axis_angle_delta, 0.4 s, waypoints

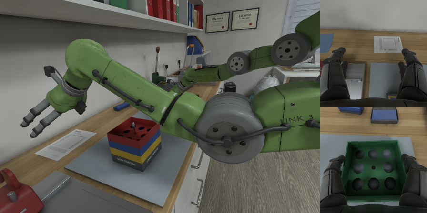R 800 -226 30, 66 30 -69, 41 -91 0, 126, tips 18 -73 145, 18 72 146, -18 87 138, -18 -88 137. L 655 407 209, 72 26 -64, 34 -94 0, 126, tips 18 74 147, 18 -74 147, -18 -74 147, -18 74 147. Base. Camera 123 484 389, 66 -65 -37, -72 -69 -7

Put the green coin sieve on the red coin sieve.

right position: -0.2 0.3 2.2; rotation: 0.18 -0.98 -0.01 0.4; gripper: 11.1; thumb: 0.0 3.0 0.5; index: 0.0 -5.1 0.5; middle: 0.0 -4.0 1.1; ring: 0.0 4.3 1.2
left position: 0.0 0.0 0.0
base: 0.0 0.0 0.0
